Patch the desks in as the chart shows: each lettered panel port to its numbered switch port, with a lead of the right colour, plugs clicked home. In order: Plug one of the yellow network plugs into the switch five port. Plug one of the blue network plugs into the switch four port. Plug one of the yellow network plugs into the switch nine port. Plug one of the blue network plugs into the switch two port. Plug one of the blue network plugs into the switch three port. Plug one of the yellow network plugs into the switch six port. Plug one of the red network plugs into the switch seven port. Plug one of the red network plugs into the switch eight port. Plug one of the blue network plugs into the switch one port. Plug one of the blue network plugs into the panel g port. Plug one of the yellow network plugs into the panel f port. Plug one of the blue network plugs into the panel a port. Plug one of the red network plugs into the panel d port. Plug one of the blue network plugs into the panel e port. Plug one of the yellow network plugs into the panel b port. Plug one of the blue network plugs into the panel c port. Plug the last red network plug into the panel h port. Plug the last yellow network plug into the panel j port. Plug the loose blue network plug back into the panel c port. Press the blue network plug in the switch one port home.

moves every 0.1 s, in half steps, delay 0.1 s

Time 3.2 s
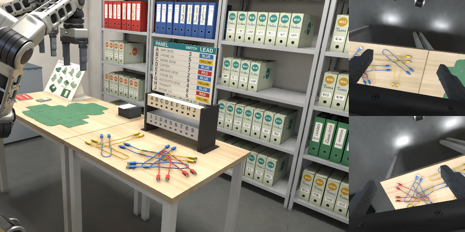C518 R413549509500600501431500572110e393529449 L365547570500600500431500572110e300522573

hold
R500496500 L500496500
R500482500e500484500 L500482500e500484500
R500466500e500466500 L500466500e500466500
R500454500e500456502 L500454500e502456500
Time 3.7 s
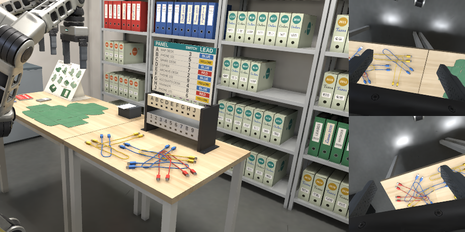C518 R413546509500600501431500572110e393528449 L366545570500600500431500572110e300521573

R500450500e499454504 L500450500e504458498
R500450500e499456504 L500452500e504458498
R500456500e498456502 L500456500e502458500
R500460500e500458500 L500458500e500458500
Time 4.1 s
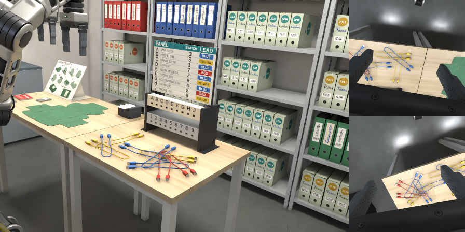C518 R413536509500600501431500572110e392518450 L365534570500600500431500572110e301512572

R500460500e502458500 L500460500e500458500
R500460500e502460498 L500460500e498458500
R500468500e501460496 L500468500e494458503
R500482500e501472494 L500482500e494468503
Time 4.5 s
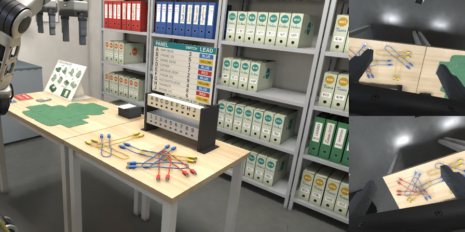C518 R413527509500600501431500572110e392509450 L365525570500600500431500572110e301503572

hold
hold
R500500500
hold
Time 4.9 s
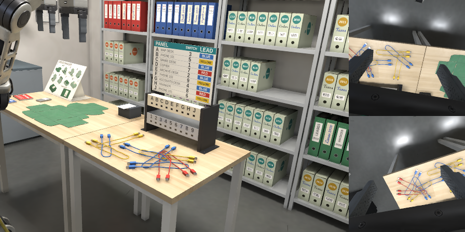C518 R413526509500600501431500572110e393506449 L365524570500600500431500572110e300499573

hold
B501500496
B502500488
B504500477
B506500466
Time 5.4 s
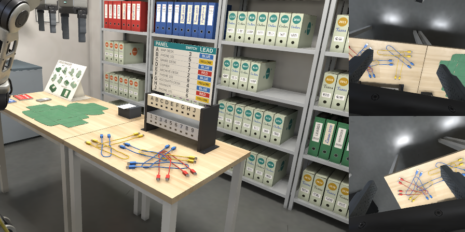C518 R414526507500600501433500574110e392506448 L367524569500600500433500574110e301499573

R502500498 L502500500 B508500455
B510499446
L502500498 B511499438
B512499432
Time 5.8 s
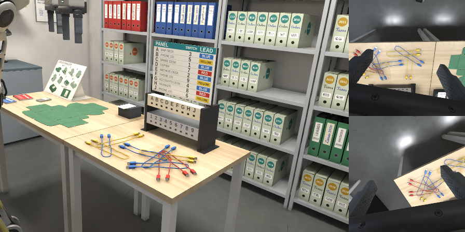C518 R416526495500600501444500583110e387506440 L379524563500600500443500583110e312499576

R500500498 B513499426
L500500500 B514499422
B514499420
B514499420
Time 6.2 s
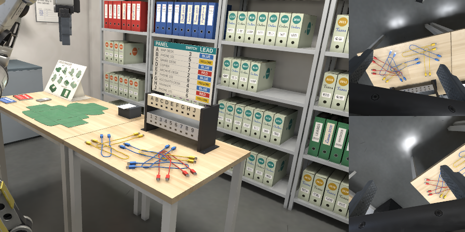C518 R416526476500600501463500593110e376506429 L395524550500600500463500593110e333499578

B514499420
B513499423
B513499427
B512499433
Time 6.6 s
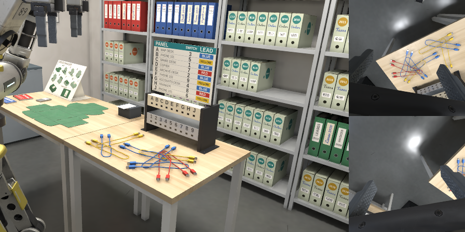C518 R412526456500600501486499599110e362506420 L409524533500600500486500599110e354499574

B511500439
B509500448
B507500457
R500500502 B506500467
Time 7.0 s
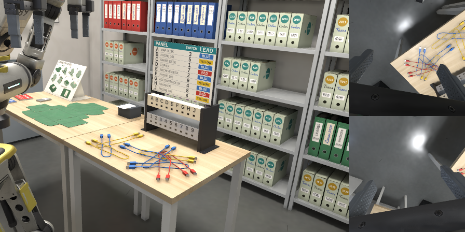C518 R405526442501600501503499600110e349506415 L416524519500600500503500600110e370499568

B504500478
L500500502 B502500490
R500498502 B502500501
R500498502 L498500502 B505500512
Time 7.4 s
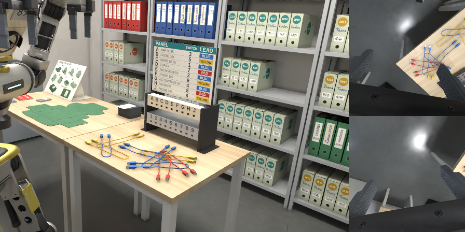C518 R403526438501600500509499600110e344506414 L418524514500600500508500600110e376499565

R502500502 B510500524
L504500501 B516500535
B521501545
R502500502 L502500502 B525501554
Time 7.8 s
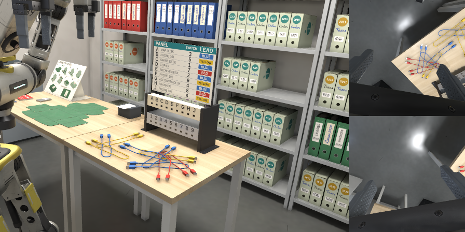C518 R414526444501600500501500600110e354506415 L422524521500600500500500600110e376499568

B528501562
R502500502 L500500502 B531502569
L500500502 B534503574
B535503578
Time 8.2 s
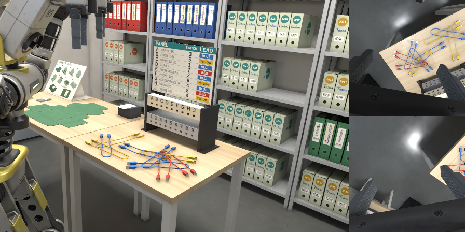C518 R437526461500600501482499598110e383506421 L430524538500600500482500598110e377499575

R501500504 B536502580
B536502581
B536503579
B534503576
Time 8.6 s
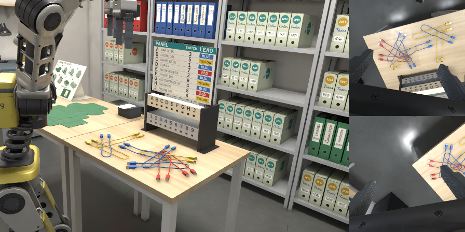C518 R461526488500600501459500591110e418506436 L437524561500600500459500591110e376499584

B532502571
B529502565
B526501558
B522501550
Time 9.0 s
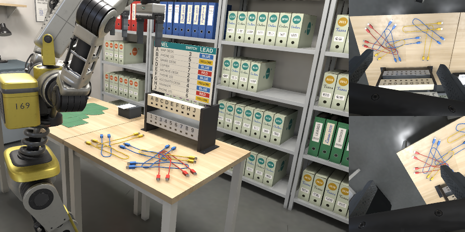C518 R477526515500600500441500581110e446506456 L437524582500600500441500581110e373499592

B518501540
R499500496 L500500498 B513501529
B508500517
R499500494 L501500496 B503500507
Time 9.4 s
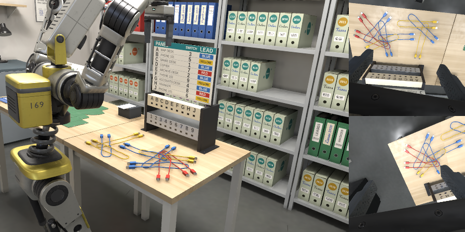C518 R482526531500600500433500574110e459506470 L436524593500600500433500574110e370499597

hold
B500500502
B502499504
R500500502 L500500502 B503500506
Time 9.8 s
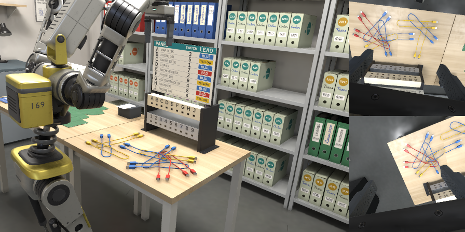C518 R482526531500600501432500573110e461506471 L435524593500600500432500573110e370499597

B504500507
B504500508
B505500510
B505500511
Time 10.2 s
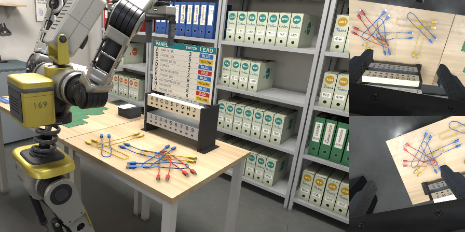C518 R483526535500600501430500572110e463506474 L435524595500600500430500572110e370499598

B505500512
B506500513
B507500515
B507500516
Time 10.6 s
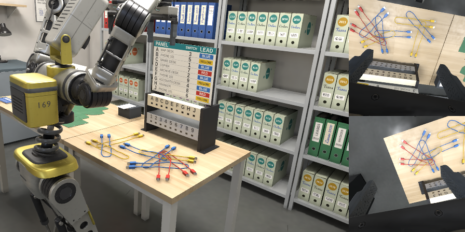C518 R485526540500600501428500569110e466506478 L434524599500600500428500569110e369499599

B507500516
B507500516
B508500517
B508500518
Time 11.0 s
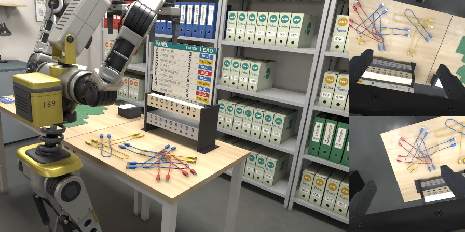C518 R486526547500600501424500566110e471506485 L433524604500600500424500565110e368499600

B508500518
B508500518
B508501518
B508501518
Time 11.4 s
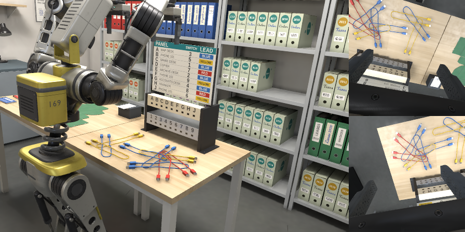C518 R488526555500600501421500561110e475506492 L431524609500600500421500561110e366499602

B508500518
B508500517
B508500516
B507500516
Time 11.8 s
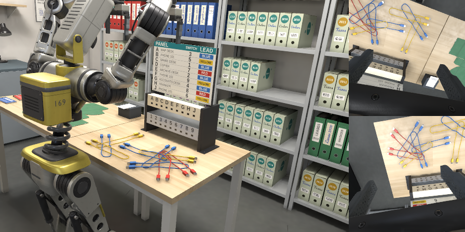C518 R488526563500600501418500557110e480506499 L430524614500600500418500557110e365499603

B507500515
B506500514
B506500513
B505500512
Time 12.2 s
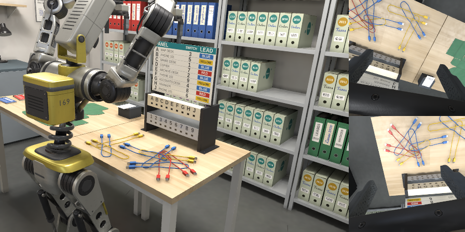C518 R489526570500600501416500554110e483506506 L428524618500600500415500553110e363499604

B505500511
B504500509
B504500508
B503500506
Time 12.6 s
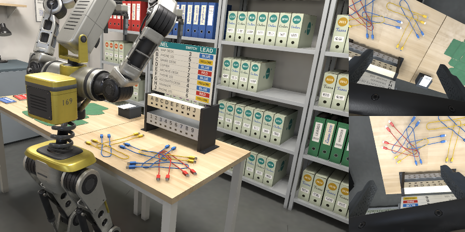C518 R489526574500600501414500551110e485506510 L426524620500600500414500551110e362499605

B502500505
B501500503
hold
hold
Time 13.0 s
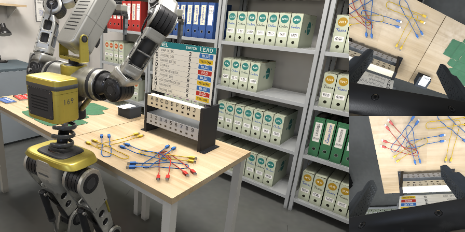C518 R489526576500600501413500550110e486506513 L426524621500600500413500550110e362499606

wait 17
R499502504502502502500
R495506511505504505500
R492512517507506511500
R487514526512510517500
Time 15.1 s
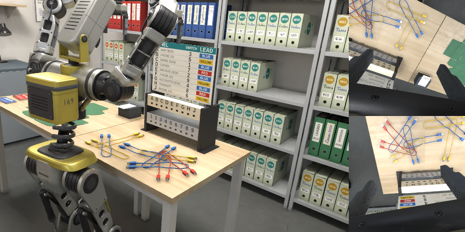C518 R488527578497600503414496551110e486506513 L426524621500600500413500550110e362499606

R484516532515514522500e524516499
R477516539516518528500e528520498
R471516544516522534500e530522498
R468512548517528540500e532526496
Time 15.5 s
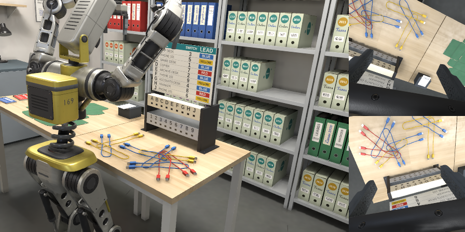C518 R484530585480597515423476559110e491509513 L426524621500600500413500550110e362499606

R464506551518532548500e535530493
R460498551516536558500e537534491
R460488553513540567500e539538491
R464476553508544576500e541544491
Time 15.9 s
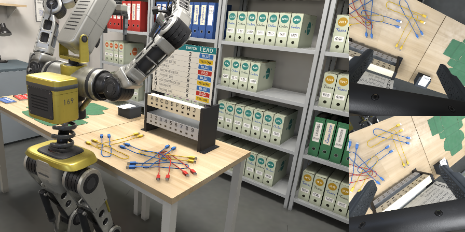C518 R476531596452581533455445570110e498515512 L426524621500600500413500550110e362499606

R472464552501548585500e541548489
R482454549494550592500e539552489
R498444547487548601500e539556487
R520438544482546609500e536560483
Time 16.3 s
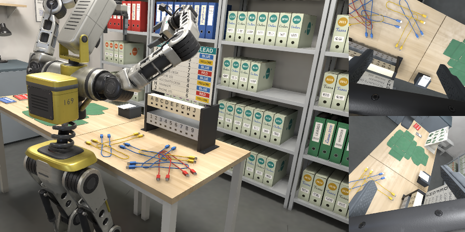C518 R471523607428543555521438576110e506524510 L426524621500600500413500550110e362499606

R543438539475546618500e534564480
R567446534470542625500e529566478
R590458529466536631500e527572476
R610478526463532636500e521570473
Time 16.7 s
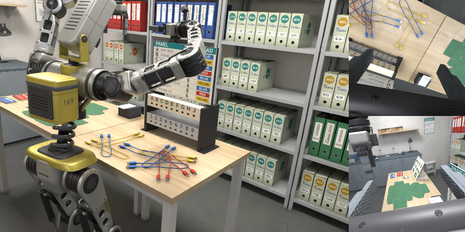C518 R482511615434492575575500566110e513537506 L426524621500600500413500550110e362499606

R628502520461528640500e514568470
R636528511464524642500e510570470
R637558503466522643500e506572469
R634586493466520643500e500570466
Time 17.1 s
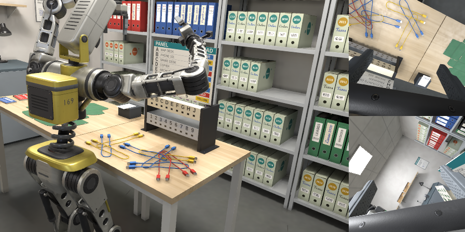C518 R509513618476466591538583541110e516552500 L426524621500600500413500550110e362499606

R623614484468520643500e493564465
R616638473472524647500
R600660461473528633500
R592658448473536604500
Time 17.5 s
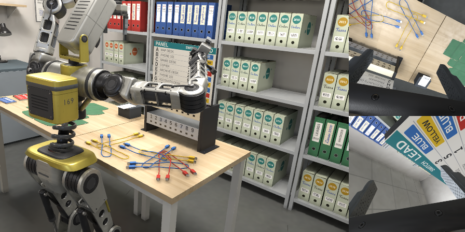C518 R534539614519486597448583523110e515566493 L426524621500600500413500550110e362499606

R585652437470542582500e480550466
R573650428468542569500e478542469
R556648420469540560500e476540473
R538640417471538556500
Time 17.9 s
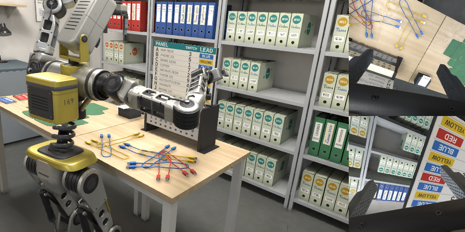C518 R550571600544525586416546530110e511578486 L426524621500600500413500550110e362499606

R520632417473536554500
R506622419472534550500
R496612420474530546500
R486598425477528539500e478534489
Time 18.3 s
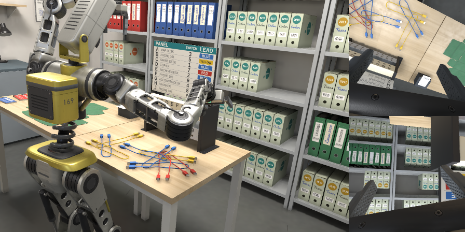C518 R553599582548558566413520546110e506586481 L426524621500600500413500550110e362499606

R479586432479524537500e478532489
R476572441482520533500e481526490
R477560448483518528500e485516492
R477548459485514522500e489514493
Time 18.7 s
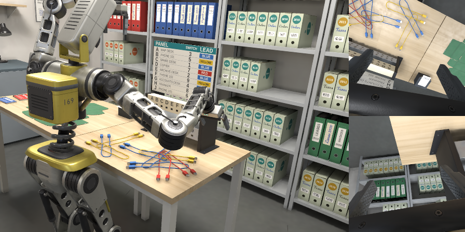C518 R549616568540578548419505558110e501593478 L426524621500600500413500550110e362499606

R480536466488510518500e492510497
R485528474492508513500e492508497
R490516483495506509500e496504499
R495508493497502504500e498504498
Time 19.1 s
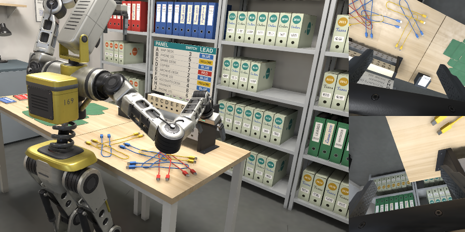C518 R545624562533586539423500564110e498595477 L426524621500600500413500550110e362499606

hold
R500500500
hold
R500500500
hold
L504504499
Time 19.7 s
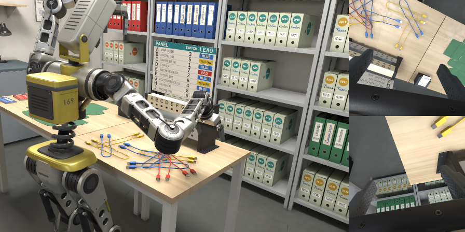C518 R545624561532587538423500564110e498596477 L426524621500600500413500550110e362499606

L510510501498498498500
L518516502495494495500
L525524503493492493500
L531532504491492493500
